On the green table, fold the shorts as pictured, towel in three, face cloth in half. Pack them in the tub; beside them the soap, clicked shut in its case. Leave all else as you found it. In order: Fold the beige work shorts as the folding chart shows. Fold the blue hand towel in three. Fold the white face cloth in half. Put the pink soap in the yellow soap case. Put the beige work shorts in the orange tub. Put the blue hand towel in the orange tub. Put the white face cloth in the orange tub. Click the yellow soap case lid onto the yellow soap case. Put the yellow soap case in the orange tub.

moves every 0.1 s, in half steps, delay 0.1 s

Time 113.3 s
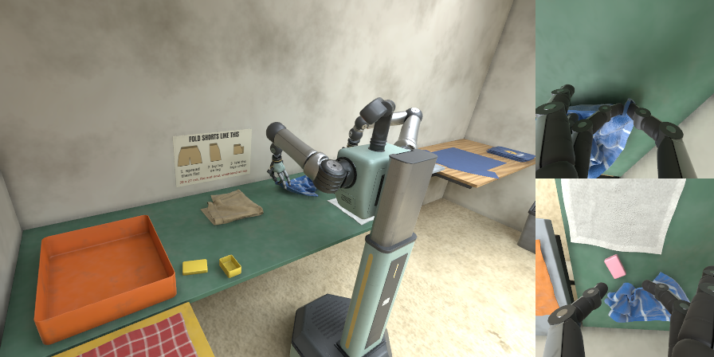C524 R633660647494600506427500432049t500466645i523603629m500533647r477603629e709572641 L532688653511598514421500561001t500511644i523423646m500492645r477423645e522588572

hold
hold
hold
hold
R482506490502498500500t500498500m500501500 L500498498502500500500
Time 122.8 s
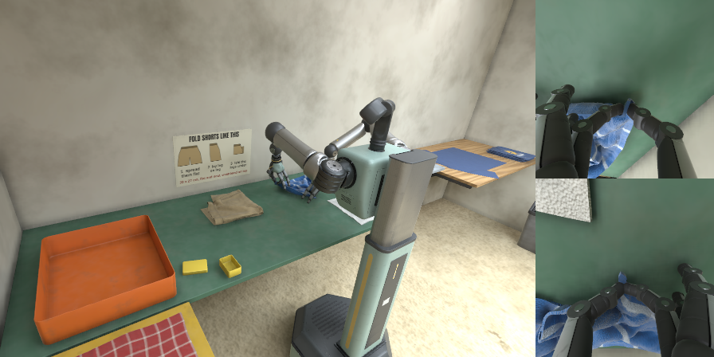C524 R590703640481597515433498426000t500492642i523580644m500504643r477578645e658588654 L531688653511598514420500560001t500511644i523423646m500492645r477423645e521588571

R500492498t500507497i500508496m500490495r500512494
R500486500498500498500t500494501i500518489m500507502r500514492
R500482500495500495500t500493503i500515490m500510504r500521486
R500484500495500495500t500490503i500513491m500513504
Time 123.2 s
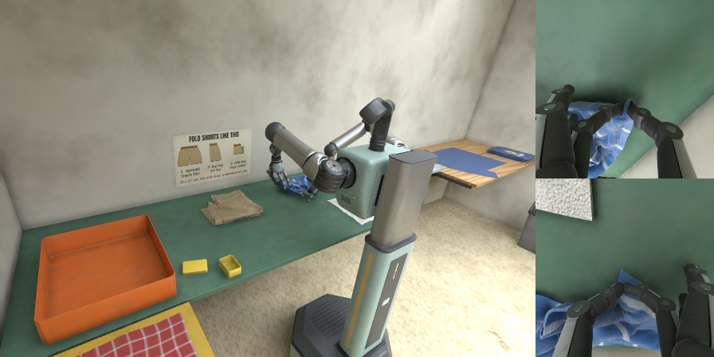C524 R590701640482597514433498426000t500490643i523590638m500506643r477589640e658588654 L531688653511598514420500560001t500511644i523423646m500492645r477423645e521588571

R498490500t500489502i500509493m500513503r500511491
R498494500498500498500t500488501m500512501
R498494500498500498500t500487500m500512500
R498492500497500495500t500487500m500512500r500504496
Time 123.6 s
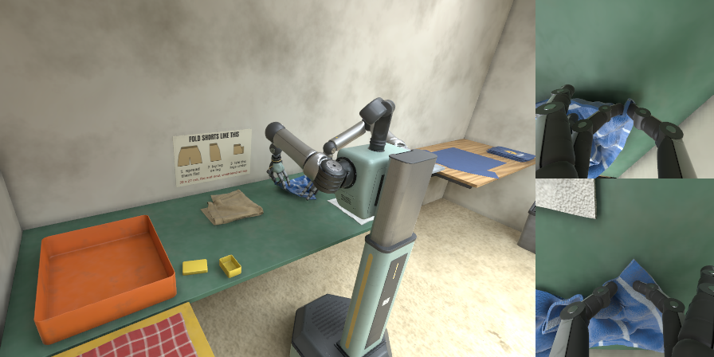C524 R589699640485598511433498426025t500479645i523601630m500521647r477600632e658586653 L531688653511598514420500560001t500511644i523423646m500492645r477423645e521588571

R498492500t500488500i500501499m500511500r500504496
R498492500497500497500r500504496
R498492500497500497500
R498492502497500495500
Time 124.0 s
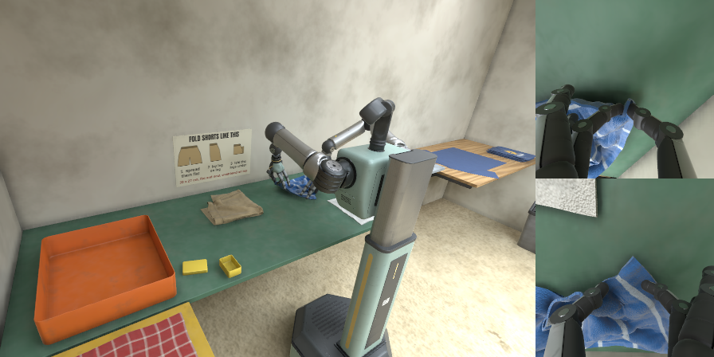C524 R589698641487599509432498426048t500467645i523602629m500532647r477599632e657585653 L531688653511598514420500560001t500511644i523423646m500492645r477423645e521588571

R498492500497500495500
R498494500
R500494500498500498500
R500494500497500497500
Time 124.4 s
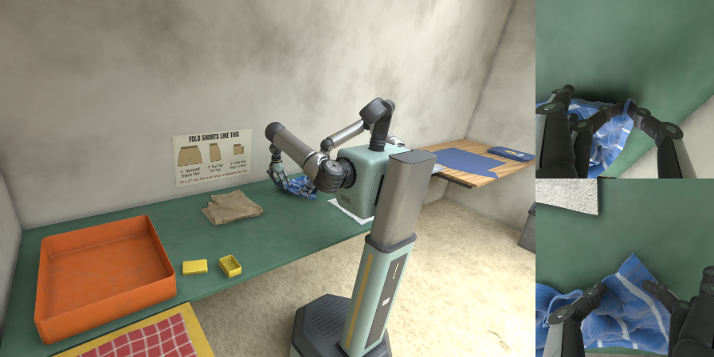C524 R588697641490599507432498426050t500465645i523602629m500533647r477599633e656585652 L531688653511598514420500560001t500511644i523423646m500492645r477423645e521588571

R500494500
hold
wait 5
R502500498
hold
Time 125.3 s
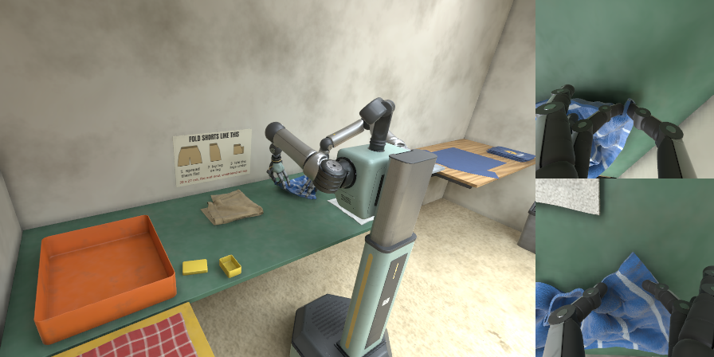C524 R588696641491599506432498426050t500465645i523602629m500533647r477599633e656584652 L531688653511598514420500560001t500511644i523423646m500492645r477423645e521588571

hold
hold
R497498495500508498500t500497500m500503500 L500498498500502500500
R495498493498516498500 L500498498500506500500
R493498492498522498500 L500500498498506502500e505514507
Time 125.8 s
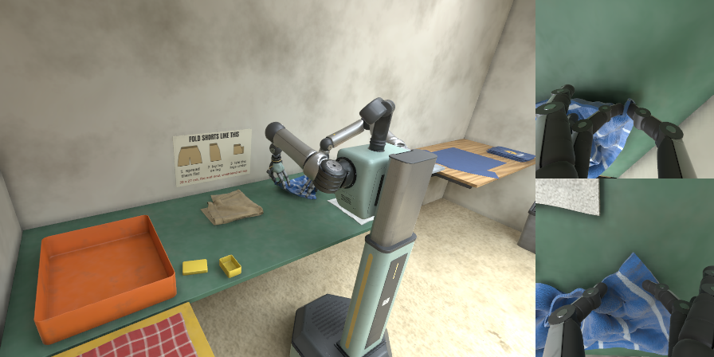C524 R588696641491599506431498428051t500465645i523602629m500533647r477599633e656584652 L531688653511598514421500561001t500511644i523423646m500492645r477423645e521588571

R493496492498526498500e482500496 L500500498498508502500e504516509
R493498492496528499500e482502496 L500500498500508500500
R491498492496532499500 L500498498500508502500
R492500490497534497500 L501498496498510502500
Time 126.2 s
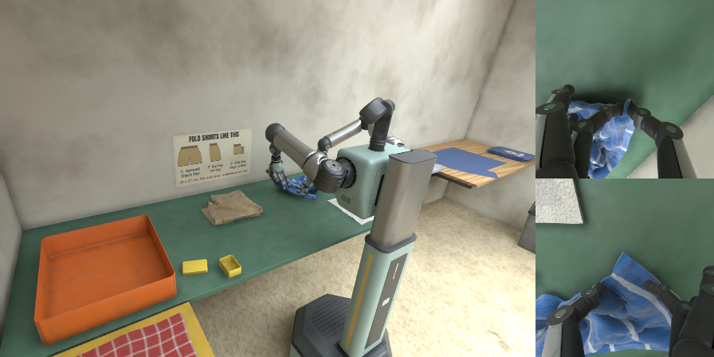C524 R587696640494600505419498442055t500463645i523602629m500536647r477599633e653585652 L531688653511599513424500565001t500511644i523423646m500492645r477423645e522589572

R492500490497534497500 L502498498498512502500
R492500490496536499500 L502498500500512502500
R492502490496536499500 L502500498500512502500
R493502492498534500500 L501498496498510502500
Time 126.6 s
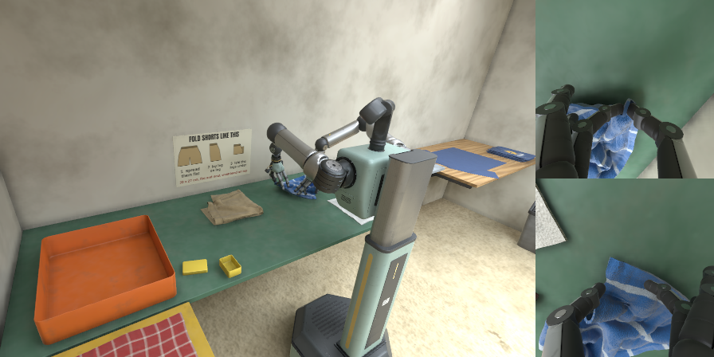C524 R585696638497600503406498466055t500463645i523602629m500536647r477599633e650587652 L531688653511599510430500571001t500511644i523423646m500492645r477423645e524589573

R494502491498532500500 L500498498498512502500
R494504491496532501500 L500498498500512502500e508512510
R495504493496530501500 L500500498500512502500
R497504495498526500500e490506498 L500502498498512502500
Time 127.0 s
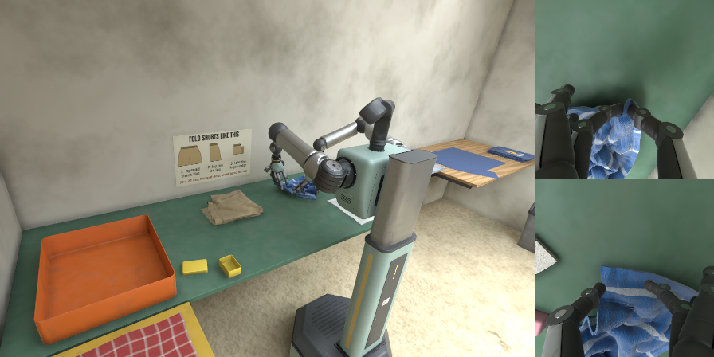C524 R583697637498600502401498490055t500463645i523602629m500536647r477599633e648590652 L531688653510599508436500577001t500511644i523423646m500492645r477423645e525589574

R497504493498524500500 L500500498498512502500
R497502493498520500500 L501498496500510502500e507510508
R497504495500516500500 L503498497500510502500
R499506496 L502500498500510502500
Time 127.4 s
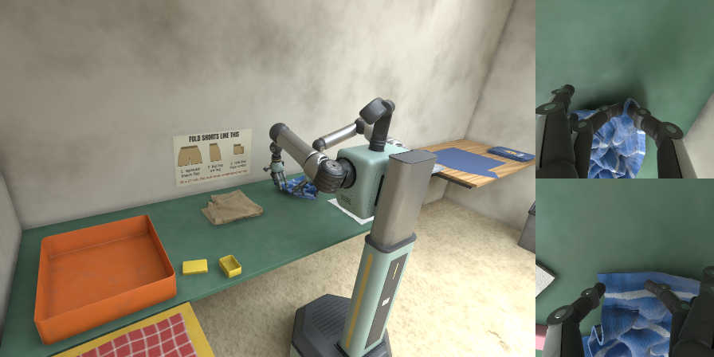C524 R582698636498600500400498509055t500463645i523602629m500536647r477599633e647591652 L531689653510599506443500582001t500511644i523423646m500492645r477423645e526590575

R500510498 L500500498500510502500e510516512
R500512498 L500500498500508502500
R500514498 L501500496500508502500
R500514498 L502498498500508502500
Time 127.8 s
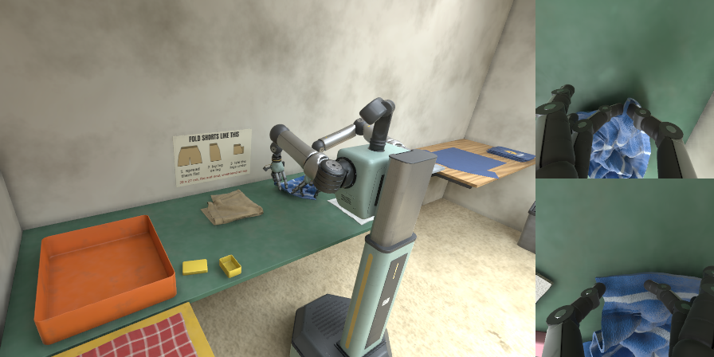C524 R582700636498600501401498512055t500463645i523602629m500536647r477599633e646593652 L531689653509599505449500586001t500511644i523423646m500492645r477423645e527592576

R502510498 L502498498500506502500
R502508498
hold
Rt500499500
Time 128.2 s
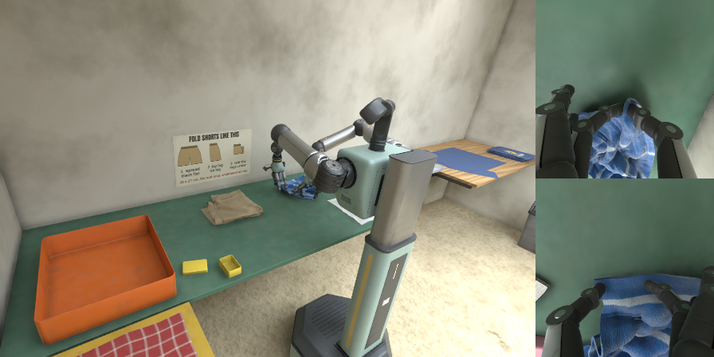C524 R582702635498600501401498512055t500463645i523602629m500536647r477599633e645594652 L531689653508600504453500588001t500511644i523423646m500492645r477423645e528591577

hold
L500498498
Rm500501500
hold
L502498498
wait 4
Rt500501500m500499500
Rt500504500m500494500r500503497
R500506500t500512499i500495504m500483497r500501499
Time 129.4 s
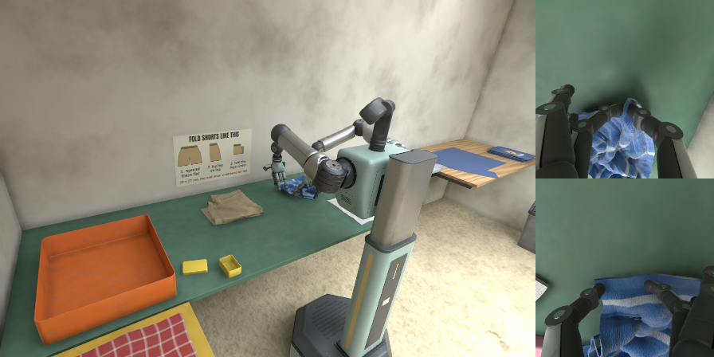C524 R582702636499600501401499512055t500463644i523602629m500536646r477599633e645594652 L531689653508600504453500588001t500511644i523423646m500492645r477423645e528591577

Rt500520496i500494505m500470492r500498501
R498506500500500502500t500527493i500494505m500464487r500496503
Rt500523494i500494505m500474490r500495504
R498504498i500495504m500488496r500499501
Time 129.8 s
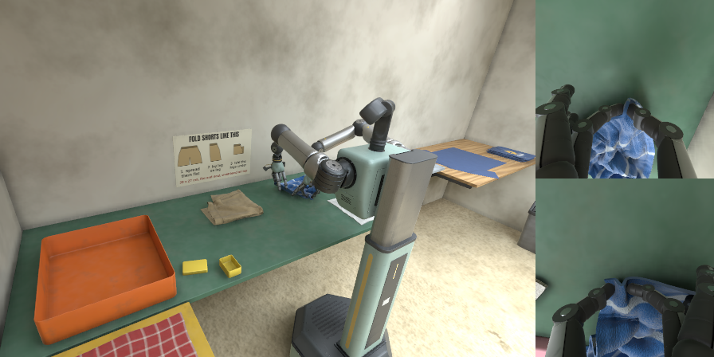C524 R581703636498600501401498512008t500481641i523597634m500506639r477593637e645594652 L531689653508600504453500588001t500511644i523423646m500492645r477423645e528591577

Rt500504500i500498501m500500502r500503498 L498496498500500500500t500490496m500514493
R499500496t500497503i500505496m500509506r500508494 Lt500488494m500518491
Rt500490504i500509493m500518507 Lt500491496m500513494
R498502498t500492504m500516507r500505496
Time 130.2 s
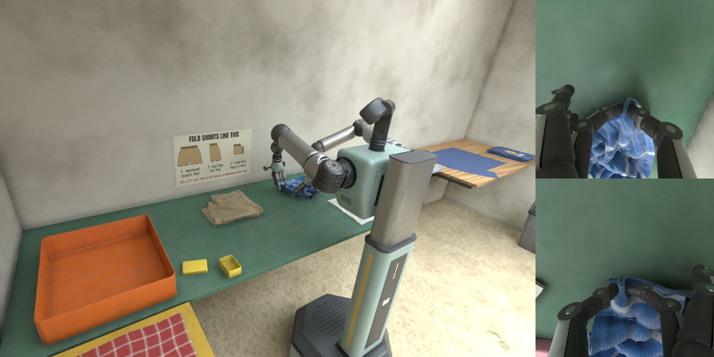C524 R581702636498600501401498512010t500483642i523596634m500510642r477595635e645595652 L531689653508600504453500588000t500510644i523423646m500492645r477423645e528591577

Rt500491503m500514504r500504497
R500504498t500494502m500506502r500505495 L502500498
R500506498t500500501m500497500r500504497
R500506500t500505499i500497502m500488497r500501499
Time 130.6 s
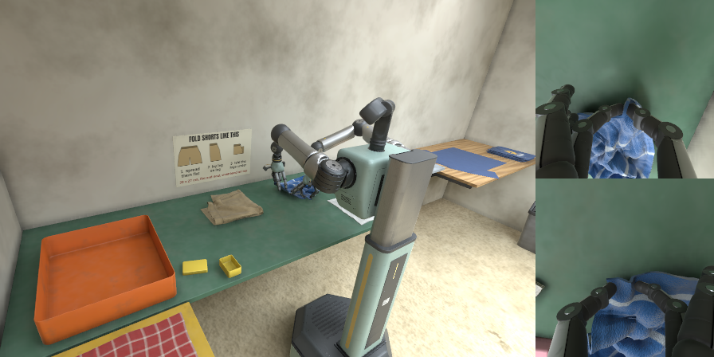C524 R580702636498600501401498512025t500479644i523602629m500522646r477599632e645594652 L531689653508600504453500588001t500510644i523423646m500492645r477423645e528591577

R500506500t500513496i500495504m500477491r500498502
R498506500t500521491i500494505m500468484r500494505
Rt500520492i500494505m500473486r500494505
R498502498t500518493i500494505m500479489r500494505
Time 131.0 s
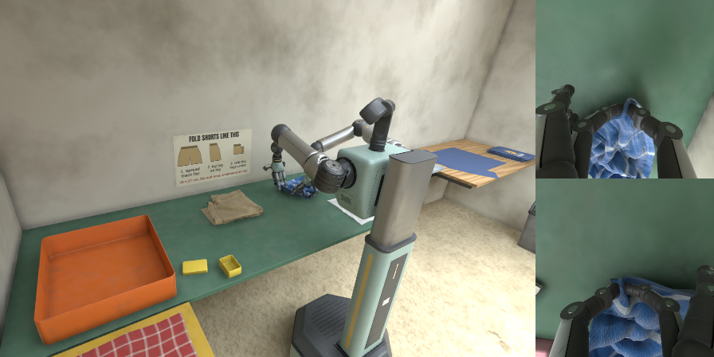C524 R580703636498600501401498512003t500486642i523598633m500507641r477597634e644595652 L531689653508600504453500588001t500510644i523423646m500492645r477423645e529591577

R498502498i500493505m500479489r500494504
R497502497t500518492i500493505m500478488r500495504
Rt500518492m500477488
R498502498i500495503r500495503
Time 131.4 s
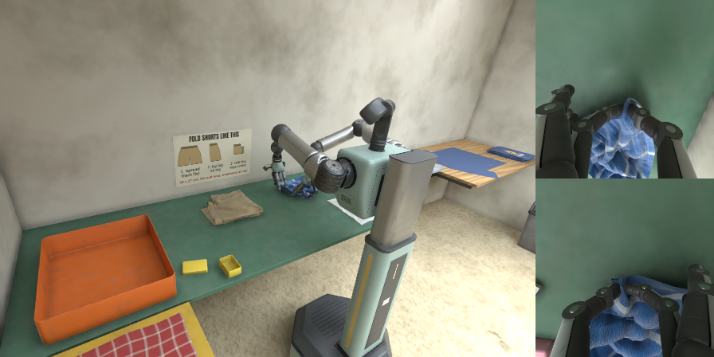C524 R579702636498600501401498512003t500487642i523590639m500507642r477590639e644595651 L531689653508600504453500588001t500510644i523423646m500492645r477423645e529591577

R498502498r500497502
R496504499t500519491m500476487
Ri500497501r500498501
Ri500497502r500499501
R500504498i500496502
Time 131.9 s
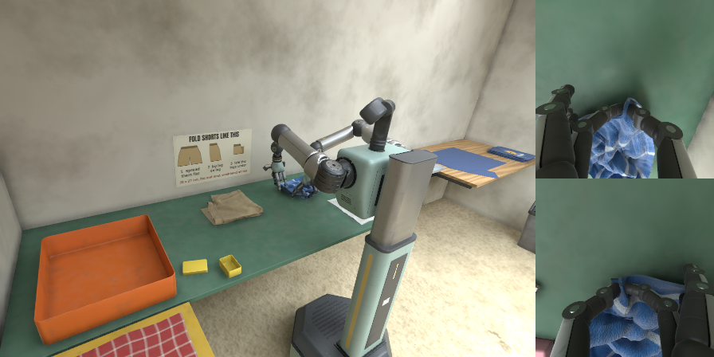C524 R579702636498600501401498512003t500486643i523584643m500506642r477587642e643595651 L531689653508600504453500588001t500510644i523423646m500492645r477423645e529591577

Ri500496502r500499500
Ri500499501r500502499
Ri500499500r500502499
R500502498r500499500 L501496496
R502490500500498500500i500501499r500500499 L500488492500496500500
R506478501500494500500i500498500 L499478487500492500500
R507466504500492500500i500497501 L497472483500490500500
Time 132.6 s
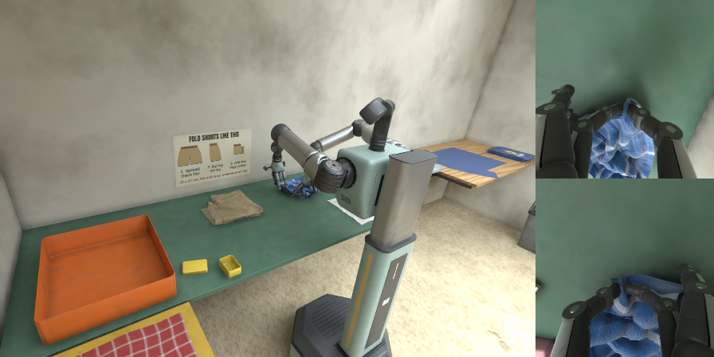C524 R579702636498600501401498512002t500486643i523581644m500507642r477584643e643594651 L531688652508600504452500588001t500510644i523423646m500492645r477423645e528591577

R509458504500490500500t500520491 L500468480500488502500
R509454504500488500500m500475486e513468497 L501464478500486502500
R509452506500488500500e513466495 L501462476498484502500
R509450504500488500500t500520490e515468495 L502458472498484502500
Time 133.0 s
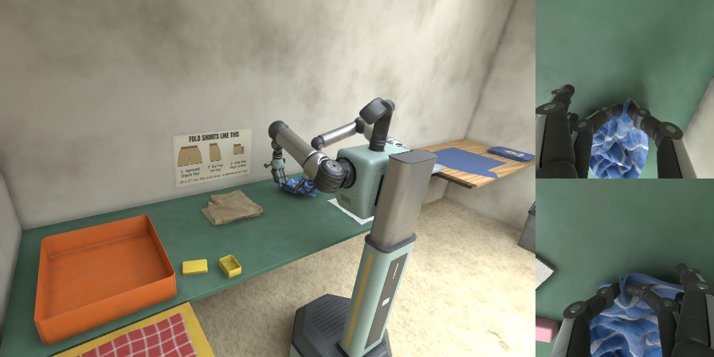C524 R581694638498600500400498504002t500487643i523578645m500507643r477583644e647589651 L531682649506600505444500583001t500510644i523423646m500492645r477423645e525586573

R509446504500486500500m500474485 L502458470500484502500
R509444506500486498500 L503456468500482502500
R511440504500484498500 L503454466498480502500
R512440503500484498500 L508452465498480500500
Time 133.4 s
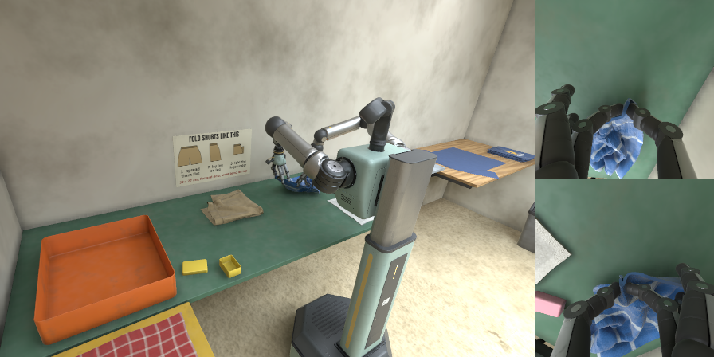C524 R582682639498600500400498494002t500487643i523578645m500507643r477583644e651581650 L531673643504600505434500575001t500510644i523423646m500492645r477423645e521580567

R510438502500484500500 L510452463498480500500
R510438502500484500500e515462487 L510450461498480502500
R510438502500484498500e512458482 L513450460498480502500e500462473
R508438500500482498500e510448473 L513450458498480502500e504454470
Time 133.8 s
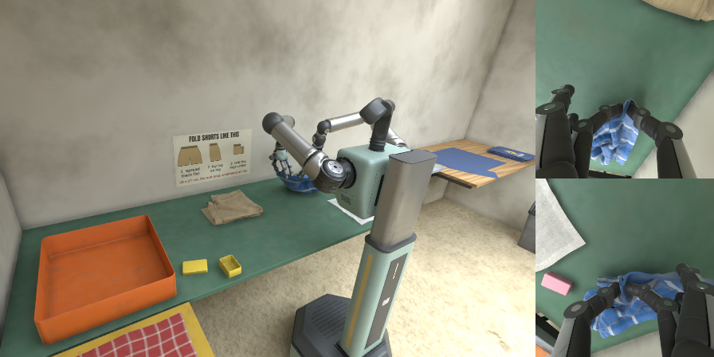C524 R584669640499600500402499482002t500487643i523578645m500507643r477583644e656573648 L533663635504600504423500564000t500510644i523423646m500492645r477423645e517574561

R509438496500482498500e510448472 L513450458498480502500e502460470
R509440494500484498500e511458476 L517450459498480502500e506458471
R509442496500484498500e510468482 L519452459498480502500e508460471
R507444495500484500500e510470482 L517454461498480502500e508464471
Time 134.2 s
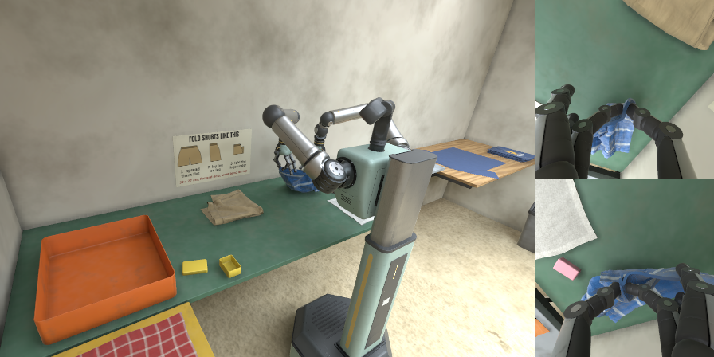C524 R586656640500600500405500470002t500487643i523578645m500507643r477583644e659563642 L536652627502600503415500552000t500510644i523423646m500492645r477423645e518564553

R508446491500484500500e510464473 L519456461498480500500e513462470
R508450490500486498500e509458467 L519458461498480500500e513466470
R508452490500486498500e506464471 L519458461498482502500e508474473
R506454489500486500500e507474479 L518460463498484502500e509474475
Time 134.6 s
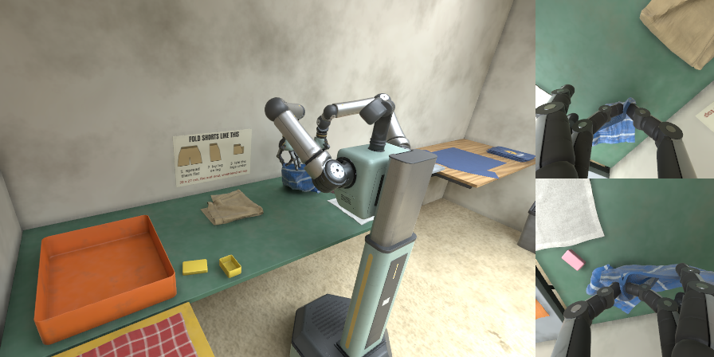C524 R588644639500600500409500459002t500487643i523578645m500507643r477583644e662555637 L540643618501600502408500538000t500510644i523423646m500492645r477423645e520556545

R506458491500488500500e506480483 L517464467498486500500e516470475
R506464491500490500500 L516468471498486500500e513476478
R506466489500490500500 L516470473498486500500e508484481
R506470489500490498500 L516474475498488500500e505488485
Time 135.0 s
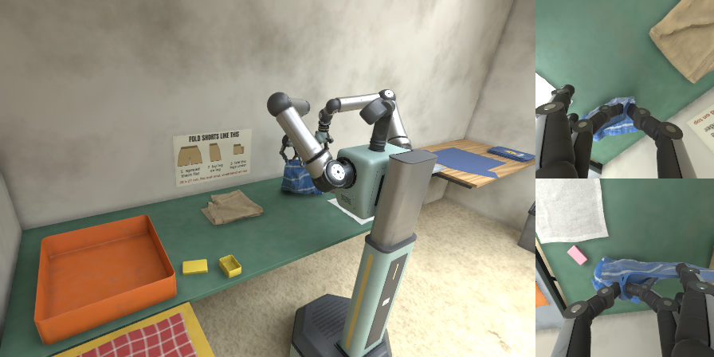C524 R589636637500600500413500451002t500487643i523578645m500507643r477583644e664550632 L543635611500600501404500528000t500510644i523423646m500492645r477423645e522550539

R504474491500492498500 L513478478498490500500e509484486
R504484493 L507486485
hold
hold
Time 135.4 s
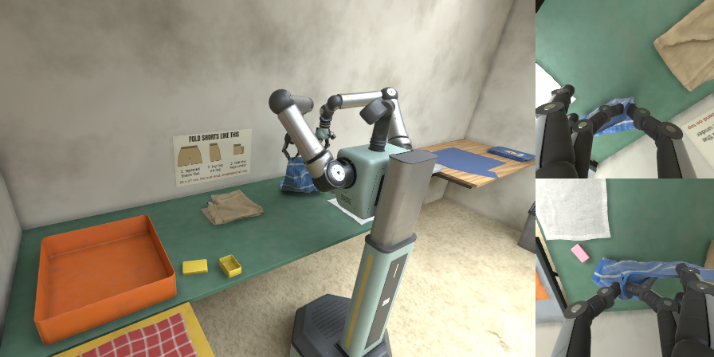C524 R590630635501600500416501446002t500487643i523578645m500507643r477583644e665547630 L546630607501600500402501521000t500510644i523423646m500492645r477423645e523547535

hold
hold
hold
L502498498502500502500
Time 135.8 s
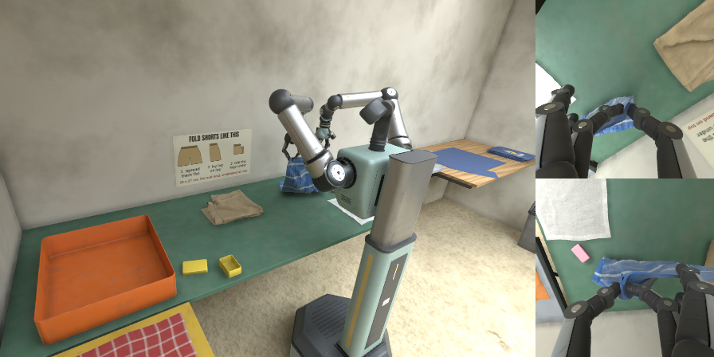C524 R590630636501600500416501446002t500487643i523578645m500507643r477583644e665547630 L546630607501600500402501521000t500510644i523423646m500492645r477423645e523547535

hold
hold
hold
R500498498
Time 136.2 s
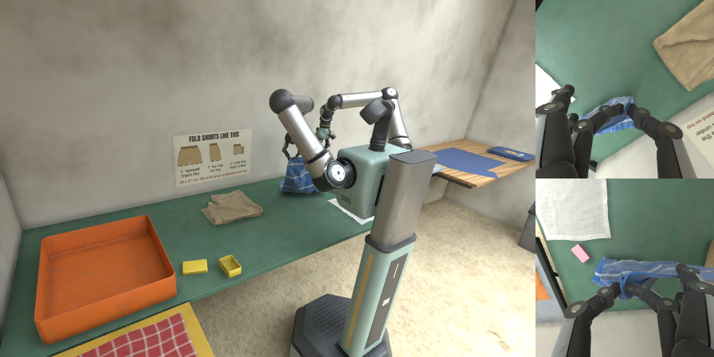C524 R590630635501600500416501446002t500487643i523578645m500507643r477583644e665547630 L546630607500600500402500521000t500510644i523423646m500492645r477423645e523547535

R500494498 L501494496
R500486498e498488502 L501486496e500488502
R502476498e500476502 L502474498e499476504
R502468498e499468504 L502466498e499468506
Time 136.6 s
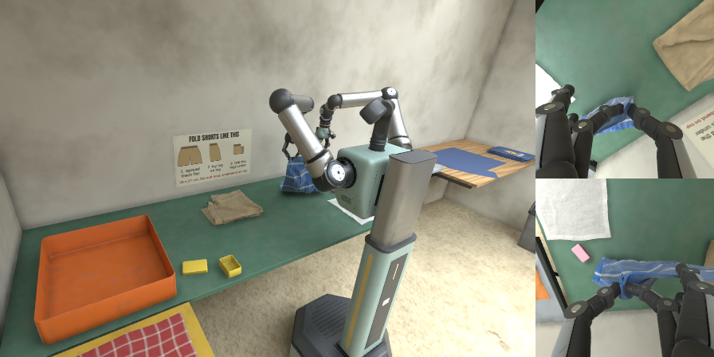C524 R590629636501600500416501446002t500487643i523578645m500507643r477583644e665546630 L546629607500600500402500521000t500510644i523423646m500492645r477423645e523546535

R502460498e498464502 L502462498e499462504
R500452498e498458500 L500454498e502458502
R501446496e499456496 L500446498e504456501
R501448496e498456498 L502446498e504456501
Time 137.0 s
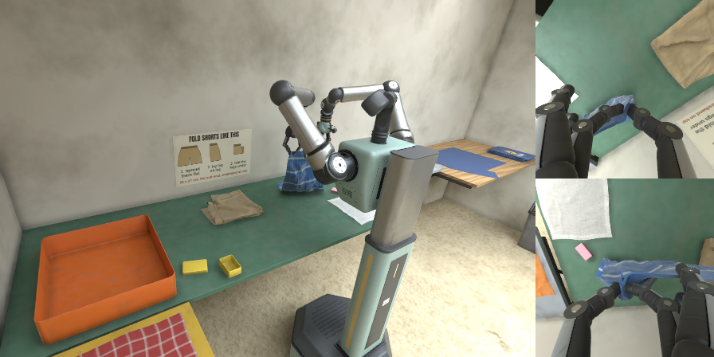C524 R590621636501600500416501446002t500487643i523578645m500507643r477583644e665538630 L546621607500600500402500521000t500510644i523423646m500492645r477423645e523537535

R502456498e498460500 L503456497e501458504
R502458498e498460502 L502458498e499460504
R502458498e498460502 L500458498e499460504
R500456498e498458502 L500456498e502458502
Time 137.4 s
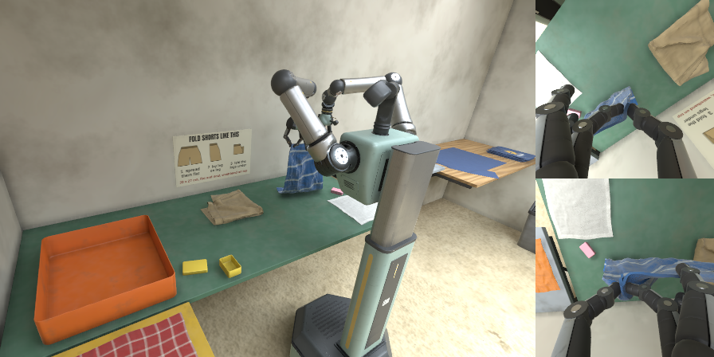C524 R590610635501600500416501446002t500487643i523578645m500507643r477583644e665528629 L546610607500600500402500521000t500510644i523423646m500492645r477423645e524528535

R500454498e498458500 L503456497e502458502
R501458496e498460502 L503458497e501460504
R502456498e498460502 L502456498e501460504
R502458498e498460502 L500458498e499462504
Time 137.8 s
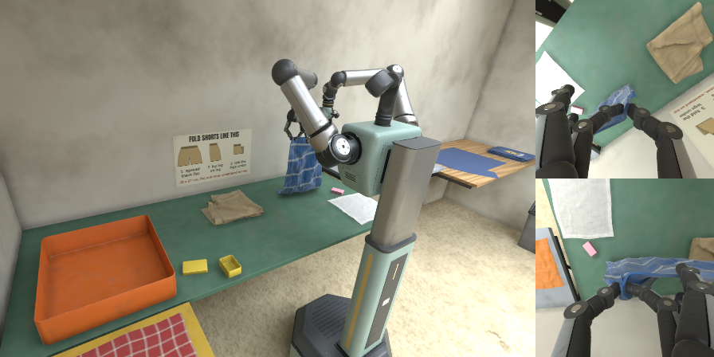C524 R590601635501600500416501446002t500487643i523578645m500507643r477583644e665519629 L546601607500600500402500521000t500510644i523423646m500492645r477423645e524518535

R502460498e498460502 L500460498e499462504
R502458498e498460502 L502460498e501460504
R500458498e498460502 L502458498e501460504
R501456496e498460502 L502456498e501460504
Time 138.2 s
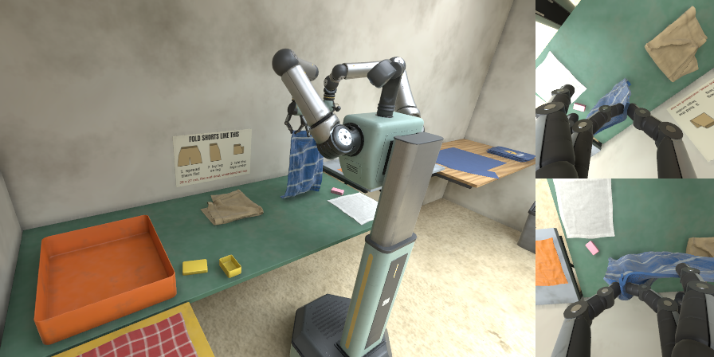C524 R590592636501600500416501446002t500487643i523578645m500507643r477583644e665510629 L546592607500600500402500521000t500510644i523423646m500492645r477423645e524510535

R503456497e498460500 L501456496e502460502
R502460498e498462502 L501458496e501462504
R502460498e498462502 L502460498e499462504
R500458498e498460502 L502460498e499460504
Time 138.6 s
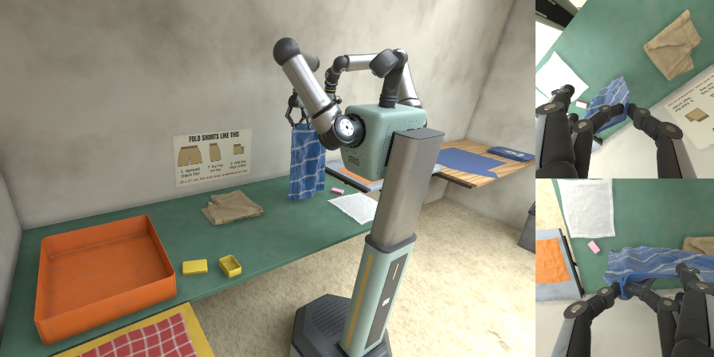C524 R590583636501600500416501446002t500487643i523578645m500507643r477583644e665501629 L546583607500600500402500521000t500510644i523423646m500492645r477423645e524501535

R500458498e498460502 L500458498e501460504
R501458496e498460502 L500458498e501460504
R503456497e498458500 L502456498e501460504
R503458497e498460502 L503458497e499460504
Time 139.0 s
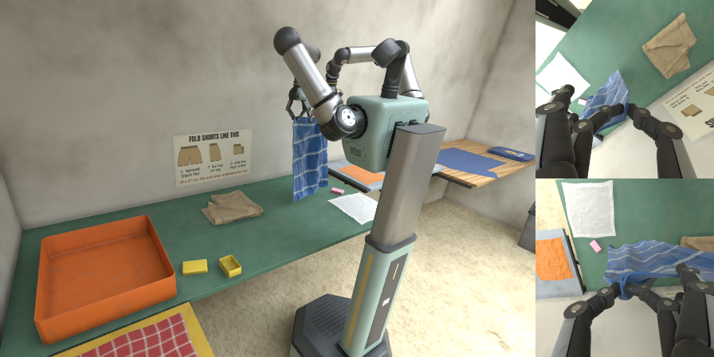C524 R590575636501600500416500446002t500487643i523578645m500507643r477583644e665492629 L545574607500600500402500521000t500510644i523423646m500492645r477423645e524492535

R502460498e498460502 L503458497e499460504
R500462498e497462503 L502462498e499462506
R500468498e497464505 L500468498e496464507
R502478498e497476505 L500478498e497476505
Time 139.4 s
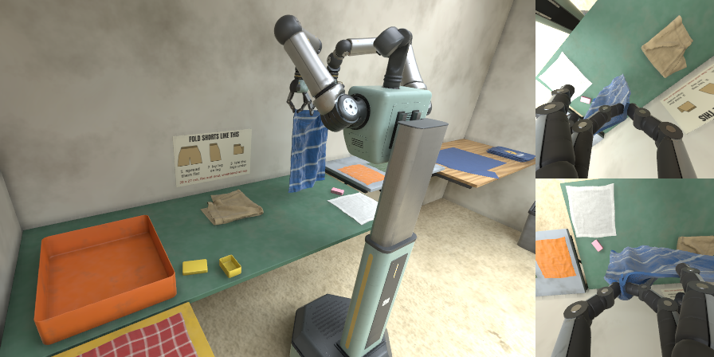C524 R590566636501600500416501446002t500487643i523578645m500507643r477583644e665483629 L546566607500600500402500521000t500510644i523423646m500492645r477423645e524483535

R502488498e498488502 L500488498e499488504
hold
L503496497
hold
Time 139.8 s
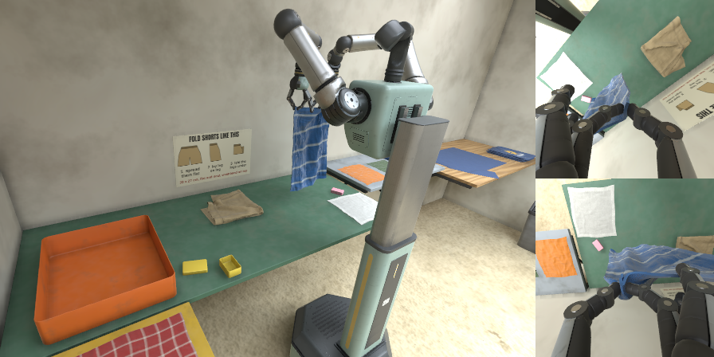C524 R590563636501600500416501446002t500487643i523578645m500507643r477583644e665479630 L545563607500600500402500521000t500510644i523423646m500492645r477423645e523479535

hold
hold
hold
hold
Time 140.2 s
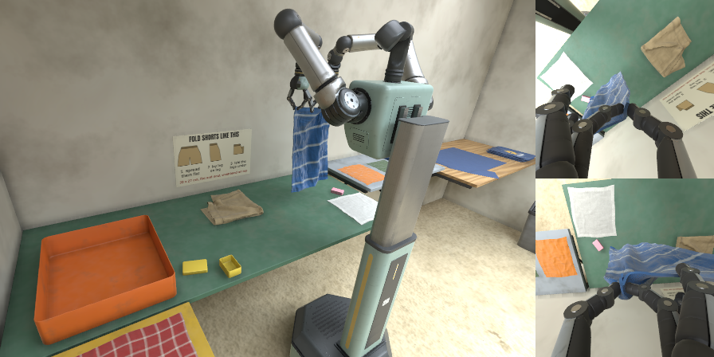C524 R590563636501600500416501446002t500487643i523578645m500507643r477583644e665479630 L546563607500600500402500521000t500510644i523423646m500492645r477423645e523479535

hold
hold
hold
hold
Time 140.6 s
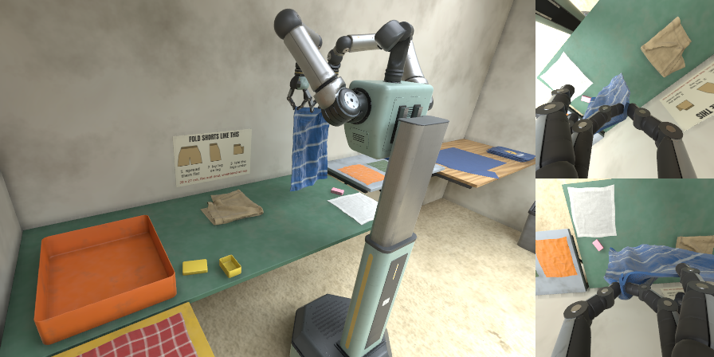C524 R590563636501600500416501446002t500487643i523578645m500507643r477583644e665479630 L546563607500600500402500521000t500510644i523423646m500492645r477423645e523479535

hold
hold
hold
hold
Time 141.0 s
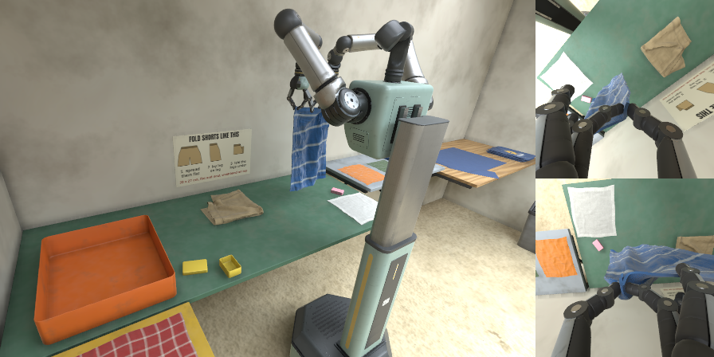C524 R590563636501600500416501446002t500487643i523578645m500507643r477583644e665479630 L546563607500600500402500521000t500510644i523423646m500492645r477423645e523479535

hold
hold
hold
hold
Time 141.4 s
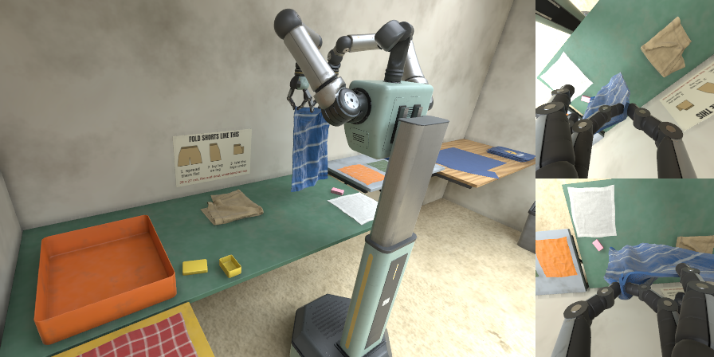C524 R590563636501600500416501446002t500487643i523578645m500507643r477583644e665479630 L546563607500600500402500521000t500510644i523423646m500492645r477423645e523479535

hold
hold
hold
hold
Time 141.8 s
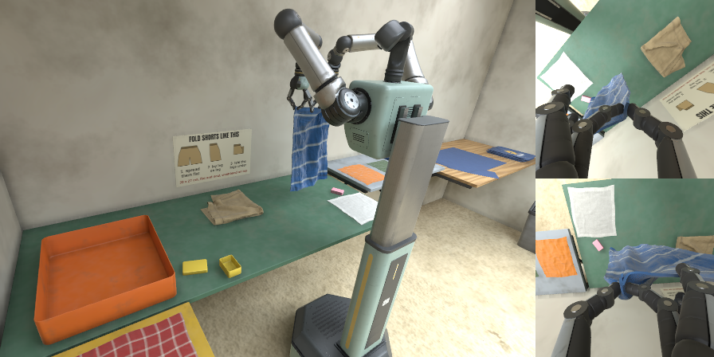C524 R590563636501600500416501446002t500487643i523578645m500507643r477583644e665479630 L546563607500600500402500521000t500510644i523423646m500492645r477423645e523479535

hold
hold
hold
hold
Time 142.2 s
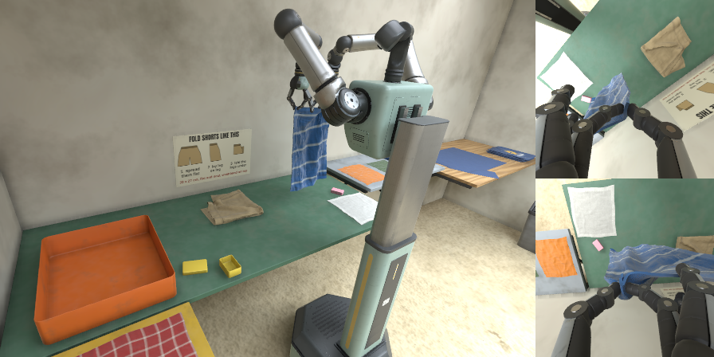C524 R590563636501600500416501446002t500487643i523578645m500507643r477583644e665479630 L546563607500600500402500521000t500510644i523423646m500492645r477423645e523479535

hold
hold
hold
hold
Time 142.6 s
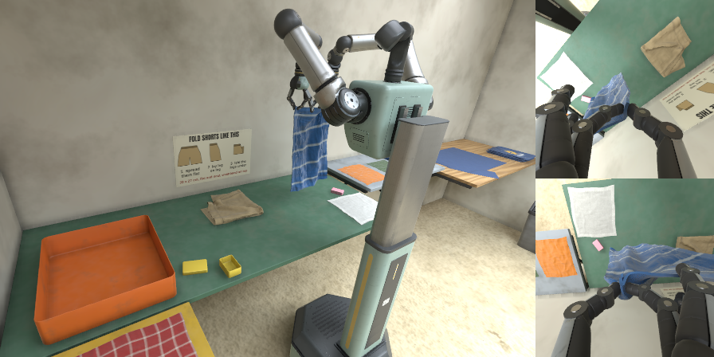C524 R590563636501600500416501446002t500487643i523578645m500507643r477583644e665479630 L546563607500600500402500521000t500510644i523423646m500492645r477423645e523479535

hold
B499501500
B493508499
B483520498
B474532498
